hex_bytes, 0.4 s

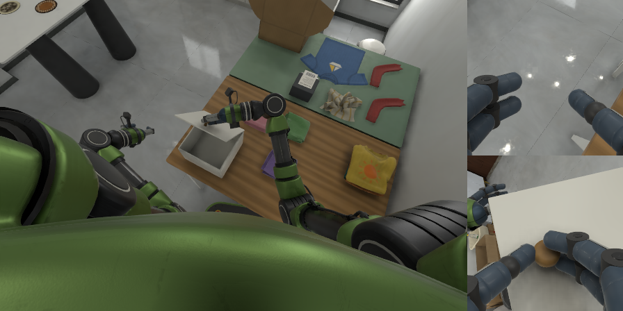R -94 580 362, -78 60 18, 60 64 48, 10, tips 0 -16 145, 12 7 145, -12 14 147. L -395 687 386, -17 73 66, 98 17 7, 40, tips 0 29 146, 12 -28 146, -12 -28 147. Base. Camera 871, 0 93 36, 100 0 0

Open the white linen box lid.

99B8AD7139687379F5FFF800800800800800800800800800800800800800800800AEB800800800800800800800800800800800800
